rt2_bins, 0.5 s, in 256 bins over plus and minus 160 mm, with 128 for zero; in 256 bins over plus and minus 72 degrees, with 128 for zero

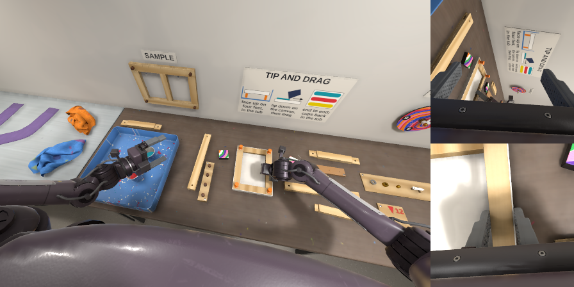R 524 -170 20, 42 0 -91, 1 -100 0, 32. L 444 288 203, 79 -55 -26, 21 -15 97, 110. Base. Camera 125 15 766, 56 11 -82, 19 -98 0

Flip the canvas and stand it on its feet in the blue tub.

0 129 131 144 129 129 131 254 128 124 127 128 128 128 65 128 128 128
